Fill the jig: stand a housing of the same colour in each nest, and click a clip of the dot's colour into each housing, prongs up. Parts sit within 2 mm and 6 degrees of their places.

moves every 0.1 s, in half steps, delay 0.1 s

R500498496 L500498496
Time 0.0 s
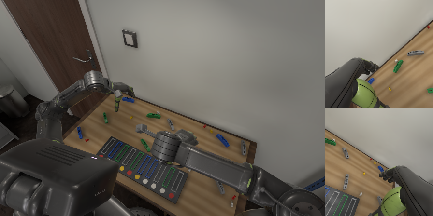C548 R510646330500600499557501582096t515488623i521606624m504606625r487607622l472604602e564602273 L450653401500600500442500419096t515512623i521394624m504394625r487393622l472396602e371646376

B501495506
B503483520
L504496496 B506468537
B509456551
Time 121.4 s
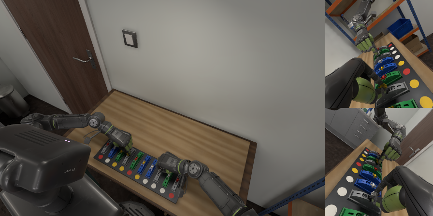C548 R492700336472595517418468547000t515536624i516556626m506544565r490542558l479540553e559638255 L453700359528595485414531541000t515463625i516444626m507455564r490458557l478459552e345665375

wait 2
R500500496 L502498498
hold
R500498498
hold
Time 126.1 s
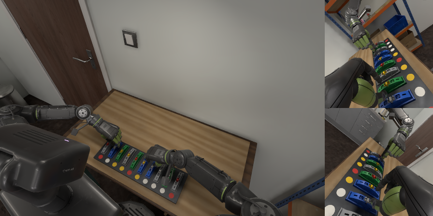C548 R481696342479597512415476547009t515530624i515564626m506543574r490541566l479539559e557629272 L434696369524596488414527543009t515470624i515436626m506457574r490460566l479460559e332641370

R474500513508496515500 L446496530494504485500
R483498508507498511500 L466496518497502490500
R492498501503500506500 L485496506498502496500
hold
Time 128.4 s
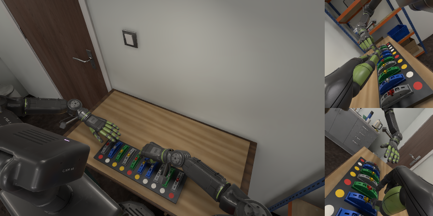C548 R474696346467593517418463543009t515530624i515564626m506543574r490541566l479539559e557640273 L421695376533593482418538543018t558400578i523371612m504364616r483364606l460383590e329626366

Lt473543504i496565508m502579458r507590463l516575484
Lt470539495m503537457r505555449l513558461
Lt479526495r502516464l510522462
Lt488512497m500502493
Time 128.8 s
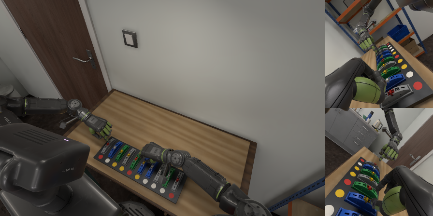C548 R474696346467593517418463543009t515530624i515564626m506543574r490541566l479539559e557640273 L421695376533593482418538543000t529448584i516445627m506456582r490459574l476461571e329626366

Lt497503499m500500494r500501495l501500494
Rt503501501i500502500m500500501 Lt498502498i501506498
Rt524510499i499522500m499499511r500499504l500500501
Rt544529487i503551493m497525543r499504528l500499511
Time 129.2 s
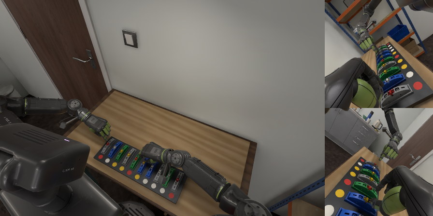C548 R474696346467593517418463543009t518530625i515566626m506543575r490540566l479539559e557640273 L421695376533593482418538543000t522455581i517450625m506456575r490460567l478461560e329626366

Rt546546470i505563481m496576546r494542553l493518538 Li500501500
Rt524555458i507552474m497607512r489594533l482560539
Rt495549461i509526482m501583483r490596501l480578515
Rt488528477i507510491r499556482l487563487
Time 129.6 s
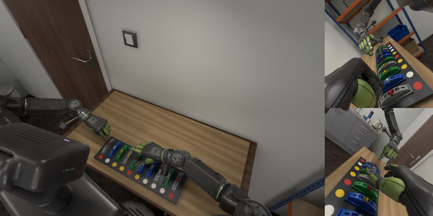C548 R474696346467593517418463543035t570584589i521635606m502634618r481607620l467576605e557640273 L421695376533593482418538543000t521455581i517452625m506456574r490460566l478461560e329626366

Rt491510492i503502498m502503497r503514490l498520490
Rt498496504i496483514m500478515r503499501l500504497
Rt496481511i491450527m499432519r503465516l502486508
Rt486467513i493421522m501404485r505418503l510446508
